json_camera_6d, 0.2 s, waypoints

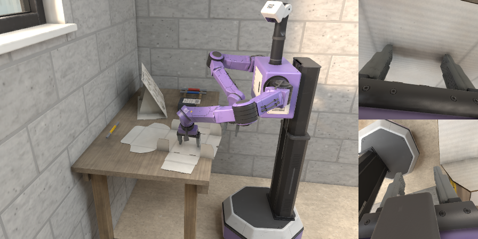R 287 74 1649, -7 89 45, -96 -19 23, 55. L 55 124 1570, 10 71 70, -96 -12 26, 88. Base. Camera 801, 0 -90 -43
{"right": {"position": [0.287, 0.074, 1.649], "rotation": [-0.288, 0.413, -0.864, -0.955, -0.189, 0.228], "gripper": 0.055}, "left": {"position": [0.055, 0.124, 1.570], "rotation": [-0.272, 0.697, -0.663, -0.957, -0.124, 0.263], "gripper": 0.088}, "base": [0.000, 0.000, 0.000]}

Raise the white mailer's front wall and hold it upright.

{"right": {"position": [0.281, 0.075, 1.653], "rotation": [-0.288, 0.413, -0.864, -0.955, -0.189, 0.228], "gripper": 0.055}, "left": {"position": [0.056, 0.132, 1.576], "rotation": [-0.271, 0.697, -0.664, -0.957, -0.125, 0.261], "gripper": 0.088}, "base": [0.000, 0.000, 0.000]}
